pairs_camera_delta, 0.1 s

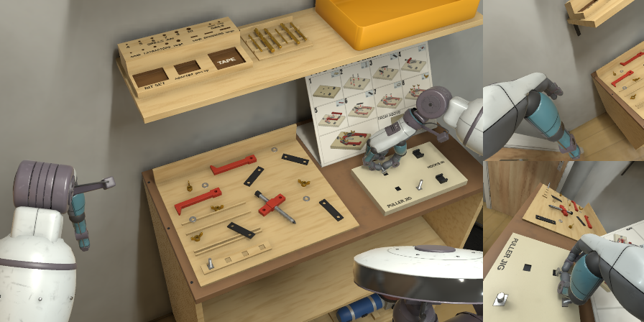R 409 21 1600, 2 70 72, -100 7 -4, 0, tips 24 46 133, 27 68 136, 9 54 89. L -340 114 1119, 2 69 72, 40 65 -64, 119, tips 22 14 152, 30 -130 154, 6 -130 154. Base. Camera 1195, -2 -69 -72

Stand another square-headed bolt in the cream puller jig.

R: position x=+0 y=-8 z=-9 rotation rx=+0.1 ry=+0.0 rz=+0.0 thumb thumb_x=+0 thumb_y=+2 thumb_z=-1 index index_x=+0 index_y=-3 index_z=-1 middle middle_x=+0 middle_y=+0 middle_z=-3 | L: position x=+0 y=+0 z=+0 | base forward=+0 left=+0 turn_left=+0.0
